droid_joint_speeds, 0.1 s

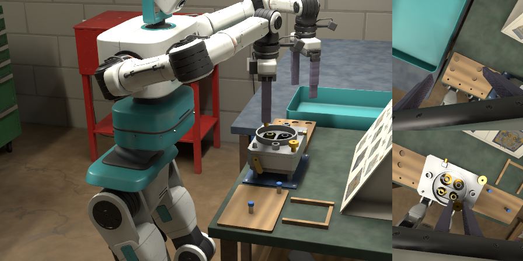R joints 111 27 -91 101 -70 95 -122, 412 -83 176, 0 0 -100, 29 -96 0, 24. L joints 110 53 -96 104 104 -97 87, 443 260 148, 0 0 -100, 59 -81 0, 128. Torso joints 355. Base. Camera 826 -1628 794, -34 86 -38, 93 36 -4

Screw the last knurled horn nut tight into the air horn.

[-0.06, -0.52, 0.12, -0.18, -0.02, 0.00, -0.31, 1.00, 0.00, 0.00, 0.00, 0.00, 0.00, 0.00, 0.00, 0.00, 0.000, 0.000, 0.000, 0.00]
